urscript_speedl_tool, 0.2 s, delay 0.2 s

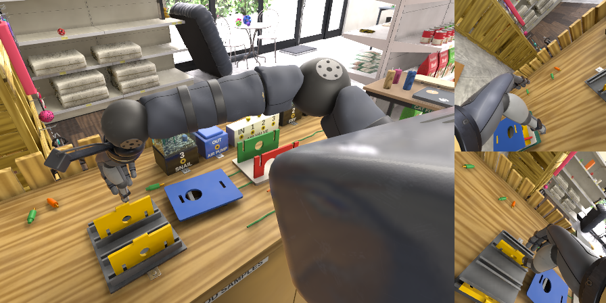R -237 380 424, 0 100 0, -68 0 73, 21, tips 15 29 124, 21 65 125, 3 65 125, -13 65 122, -27 67 109. L -453 251 281, 0 100 0, 57 0 -82, 96, tips 15 12 123, 21 -106 124, 4 -106 125, -13 -107 122, -28 -104 102. Camera 501, -2 56 83, 100 3 0

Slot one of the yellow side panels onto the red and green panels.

speedl(in_tool([0.001, 0.001, 0.003, 0.01, -0.01, -0.04]), a=5) # right
rq_move(199) # right
set_thumb([0.000, 0.000, 0.000]) # right
set_index([0.000, 0.000, 0.000]) # right
set_middle([0.000, 0.000, 0.000]) # right
set_ring([0.000, 0.000, 0.000]) # right
set_little([0.000, 0.000, 0.000]) # right
speedl(in_tool([0.000, 0.000, 0.000, 0.00, 0.00, 0.00]), a=5) # left
rq_move(0) # left
set_thumb([0.000, 0.000, 0.000]) # left
set_index([0.000, 0.000, 0.000]) # left
set_middle([0.000, 0.000, 0.000]) # left
set_ring([0.000, 0.000, 0.000]) # left
set_little([0.000, 0.000, 0.000]) # left
